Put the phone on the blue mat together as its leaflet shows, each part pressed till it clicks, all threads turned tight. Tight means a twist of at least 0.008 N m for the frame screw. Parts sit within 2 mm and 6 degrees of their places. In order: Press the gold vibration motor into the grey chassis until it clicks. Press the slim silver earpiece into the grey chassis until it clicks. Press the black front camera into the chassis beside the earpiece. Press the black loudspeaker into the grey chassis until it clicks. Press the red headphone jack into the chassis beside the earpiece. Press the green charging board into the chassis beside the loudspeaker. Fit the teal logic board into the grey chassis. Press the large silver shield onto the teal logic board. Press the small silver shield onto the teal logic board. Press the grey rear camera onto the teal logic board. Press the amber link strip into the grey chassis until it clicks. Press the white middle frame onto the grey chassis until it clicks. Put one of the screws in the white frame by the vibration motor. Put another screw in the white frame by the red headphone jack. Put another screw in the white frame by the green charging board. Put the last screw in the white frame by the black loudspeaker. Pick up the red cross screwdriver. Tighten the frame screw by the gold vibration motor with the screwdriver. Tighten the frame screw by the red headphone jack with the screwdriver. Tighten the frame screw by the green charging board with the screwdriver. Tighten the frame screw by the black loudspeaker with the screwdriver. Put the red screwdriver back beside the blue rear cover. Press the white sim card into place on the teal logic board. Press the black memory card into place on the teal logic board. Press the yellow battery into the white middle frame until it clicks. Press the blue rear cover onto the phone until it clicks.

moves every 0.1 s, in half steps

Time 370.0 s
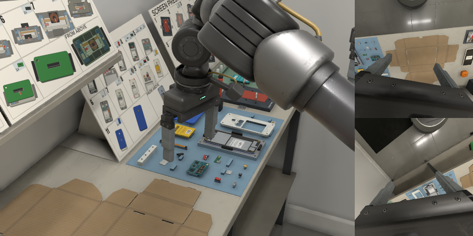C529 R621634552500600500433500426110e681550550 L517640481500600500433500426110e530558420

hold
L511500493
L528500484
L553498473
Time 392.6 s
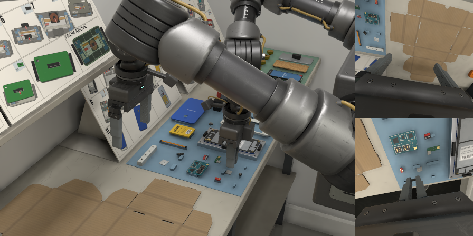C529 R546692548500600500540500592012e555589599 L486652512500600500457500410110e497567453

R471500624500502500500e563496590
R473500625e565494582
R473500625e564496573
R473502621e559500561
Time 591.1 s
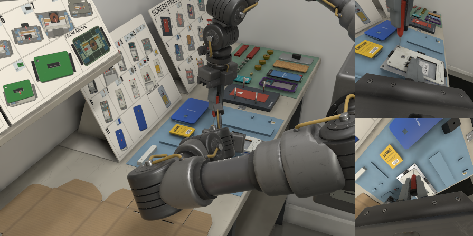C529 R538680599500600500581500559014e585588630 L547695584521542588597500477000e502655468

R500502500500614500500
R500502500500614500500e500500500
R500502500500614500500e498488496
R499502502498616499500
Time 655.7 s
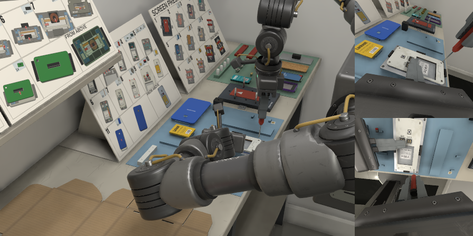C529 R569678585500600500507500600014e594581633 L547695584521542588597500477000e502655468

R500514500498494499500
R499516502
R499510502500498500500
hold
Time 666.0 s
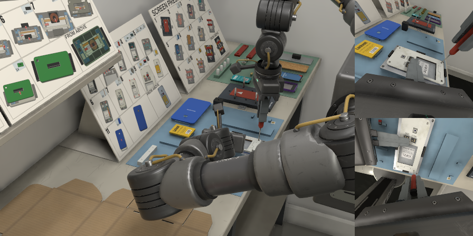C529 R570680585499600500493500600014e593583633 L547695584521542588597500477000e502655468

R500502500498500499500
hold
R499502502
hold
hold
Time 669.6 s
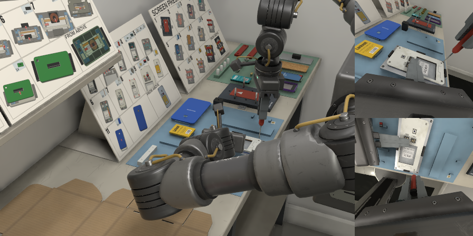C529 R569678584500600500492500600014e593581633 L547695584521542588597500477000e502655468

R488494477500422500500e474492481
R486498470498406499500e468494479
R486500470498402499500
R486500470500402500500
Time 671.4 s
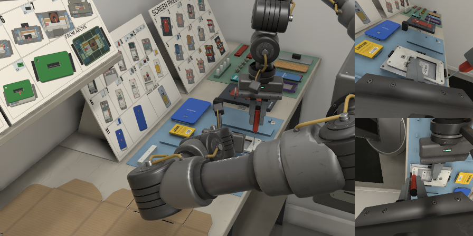C529 R564676572501600500400501509014e580580624 L547695584521542588597500477000e502655468

R497522500500504500500
R497520500500504500500
R499512502
hold
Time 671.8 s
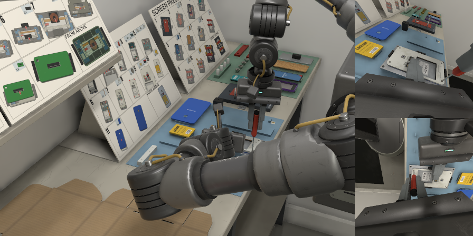C529 R563680571500600500401500511014e578583624 L547695584521542588597500477000e502655468

R500502500500508500500
R500504500500546500500
R500504500500586500500e498496496
R499502502500608500500
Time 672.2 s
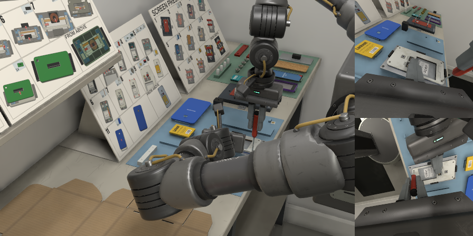C529 R563680571500600500413500550014e578583623 L547695584521542588597500477000e502655468

R499502502500614500500
R499502502500614500500e498494496
R499502502500616500500
R499502502500614500500
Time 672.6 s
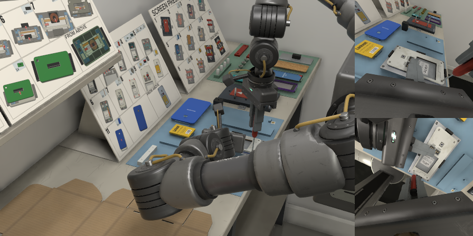C529 R563680571500600500477500597014e578582623 L547695584521542588597500477000e502655468

R499502502500614500500e499494494
R499502502500614500500
R497502500500612500500
R497502500500614500500e497492495
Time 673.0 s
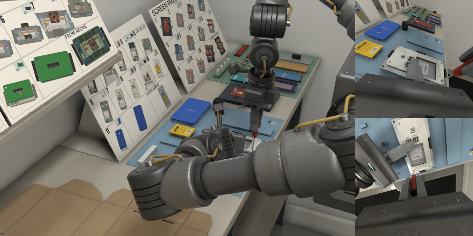C529 R563680572500600500555500584014e578581623 L547695584521542588597500477000e502656468

R499502502500614500500
R499502502500614500500
R499502502500614500500e499494494
R499502502500614500500
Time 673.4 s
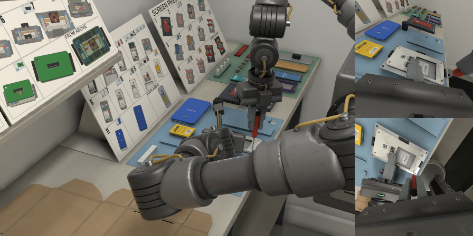C529 R563680572500600500599500517014e578579622 L547695584521542588597500477000e502655468

R499502502500614500500
R499502502500614500500e498492493
R499502502500614500500
R499502502500612500500
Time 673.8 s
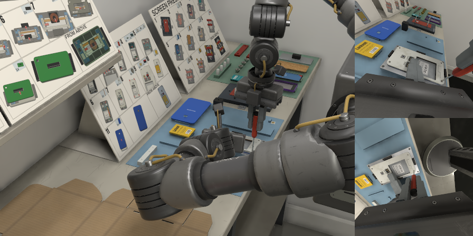C529 R564680572500600500580500440014e578577621 L547695584521542588597500477000e502655468

R499502502500614500500e498494493
R499502502500616500500
R499502502500606500500
R499498502500568500500
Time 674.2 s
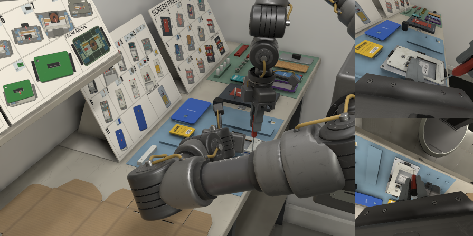C529 R564680572500600500516500401014e578576620 L547695584521542588597500477000e502655468

R499496502500520500500
R499496502502462501500
R499496502502416501500e500496497
R500498500500394500500
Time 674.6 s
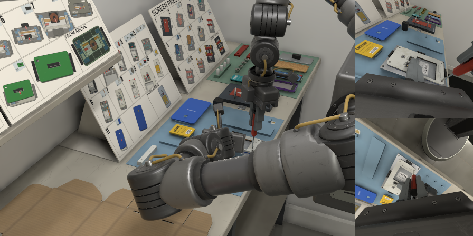C529 R563679572500600501548501412014e578576620 L547695584521542588597500477000e502655468

R500498500500390500500
R499498502500390500500e502504504
R497498503500392500500
R497498500500390500500
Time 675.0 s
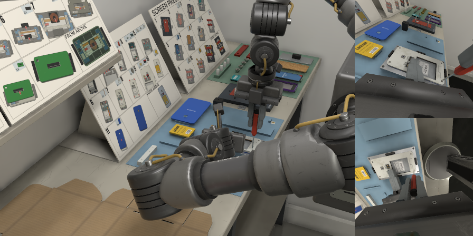C529 R563679572500600500596500471014e579576621 L547695584521542588597500477000e502655468

R498500499500390500500e500506503
R500500500500390500500
R499498502500390500500
R499498502500390500500e502504504
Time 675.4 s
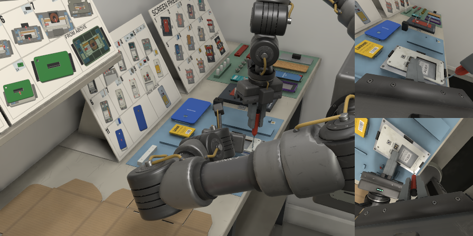C529 R563678572500600500588500548014e579578622 L547695584521542588597500477000e502656468

R500498500500390500500
R500498500500390500500
R500500500500392500500e500504503
R499500502500390500500
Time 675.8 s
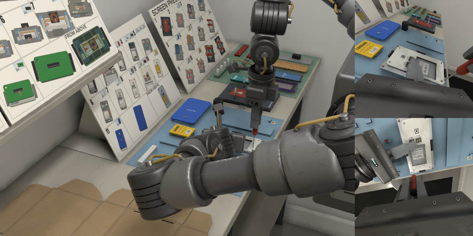C529 R563678571500600500529500596014e579579622 L547695584521542588597500477000e502655468

R499498502500390500500
R500498500500390500500e502502504
R500500500500390500500
R500500500500390500500
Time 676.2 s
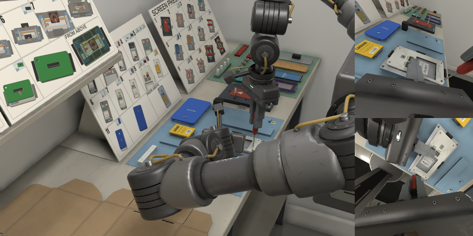C529 R563678571500600500452500588014e579580623 L547695584521542588597500477000e502655468

R499498502498392499500e503506505
R499498502500392500500
R499498502499388502500e503500500
R500498500500388500500
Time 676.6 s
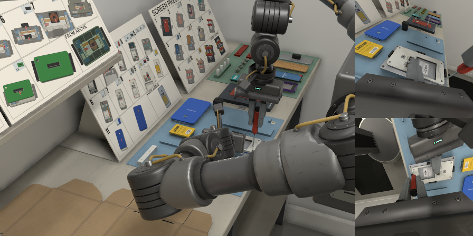C529 R563677571500600500404500528014e579581623 L547695584521542588597500477000e502655468

R500498500500398500500
R500500500500434500500
R499502502498474499500
R499502502
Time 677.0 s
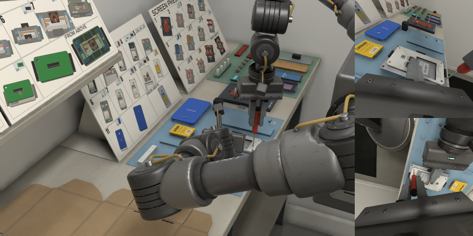C529 R563677571500600500401500489014e579582624 L547695584521542588597500477000e502655468

R499502502500500500500
hold
R500500500
hold
hold
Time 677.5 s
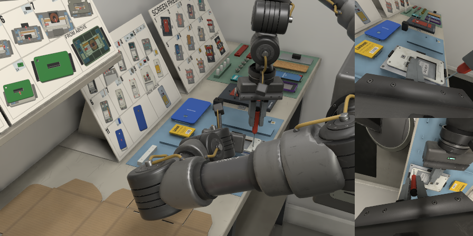C529 R564677571500600500401500489014e579582624 L547695584521542588597500477000e502655468

hold
hold
R499508502500488500500
R499516502500480500500
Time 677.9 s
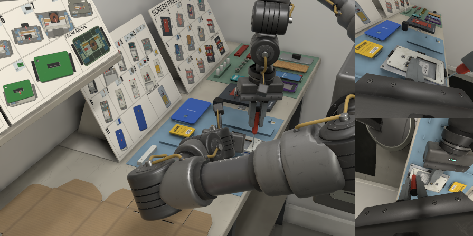C529 R564678571500600500401500484014e579582624 L547695584521542588597500477000e502655468

R499516502500484500500
R499510502
hold
R500502500500508500500
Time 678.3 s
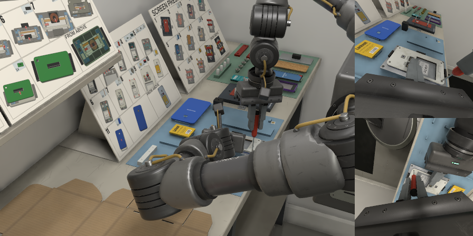C529 R563680571500600500402500480014e578584624 L547695584521542588597500477000e502655468

R500502500500546500500e498494496
R500504500500586500500
R499504502500606500500
R499502502498610499500e503494500
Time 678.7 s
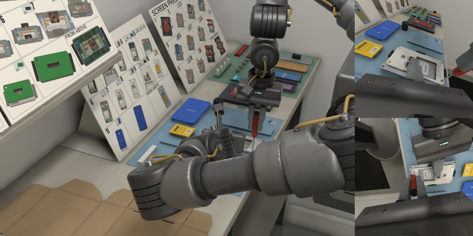C529 R563680571500600500408500538014e578584624 L547695584521542588597500477000e502655468

R499502502498612499500
R499502502500614500500
R500502500500612500500e498494496
R499502502500612500500
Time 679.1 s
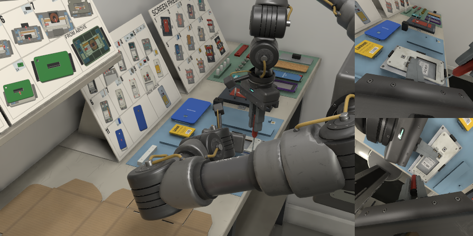C529 R563680571500600500463500593014e578582623 L547695584521542588597500477000e502655468

R499502502500612500500
R499502502500612500500e500494497
R499502502500612500500
R499502502500612500500
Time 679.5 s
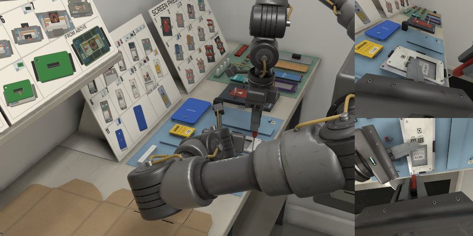C529 R563680572500600500542500591014e578581623 L547695584521542588597500477000e502655468

R499502502500612500500e500492497
R499502502500610500500
R499502502500612500500
R499502502500612500500e498492493
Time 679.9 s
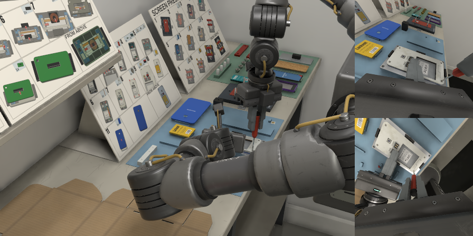C529 R563680572500600500594500534014e578580622 L547695584521542588597500477000e502655468

R499502502500612500500
R499502502500612500500
R499502502500612500500e498492493
R499502502500612500500
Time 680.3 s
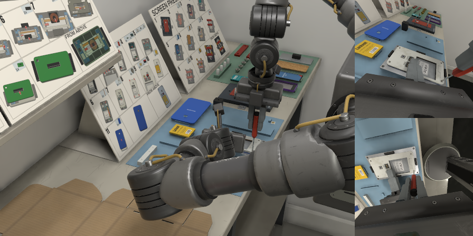C529 R564680572500600500590500456014e578578621 L547695584521542588597500477000e502655468

R499502502500612500500
R499502502500612500500
R499502502500612500500e498492493
R499500502500604500500
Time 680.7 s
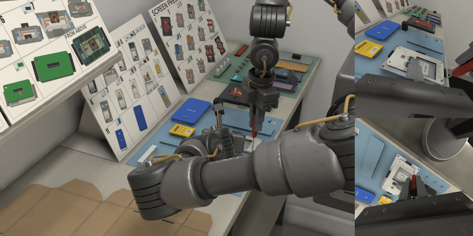C529 R564680572500600500531500405014e578577620 L547695584521542588597500477000e502655468

R499498502500568500500
R499496502500520500500
R499494502500462500500
R499496502500416500500
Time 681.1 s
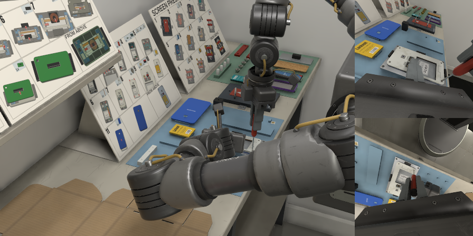C529 R564679572500600500531500405014e578576620 L547695584521542588597500477000e502655468

R500498500500394500500e500504503
R499498502500392500500
R499498502500392500500e502500501
R499500502500390500500
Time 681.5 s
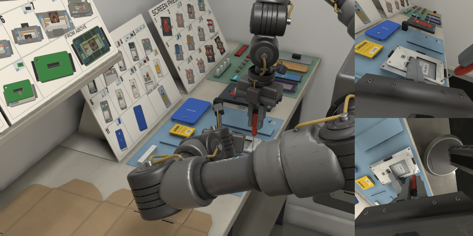C529 R563679572500600500589500454014e579576621 L547695584521542588597500477000e502655468

R500500500500390500500
R500500500500390500500e501504506
R499498502499390502500
R499498502500390500500
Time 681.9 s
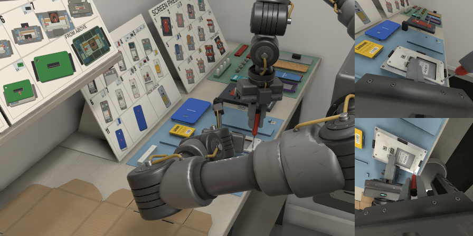C529 R563678572500600500595500530014e579578622 L547695584521542588597500477000e502655468

R500498500500392500500e500502500
R498498499500390500500
R497498500499390502500
R499500502500390500500e500506503
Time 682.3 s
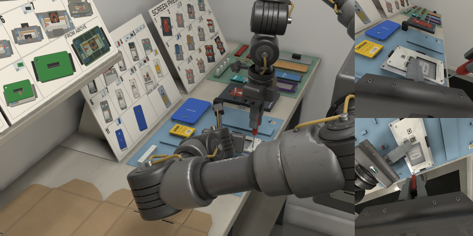C529 R563678571500600500546500589014e579579622 L547695584521542588597500477000e502655468

R500500503500390500500
R500498500500392500500
R498498499500390500500e501504506
R500498500500390500500
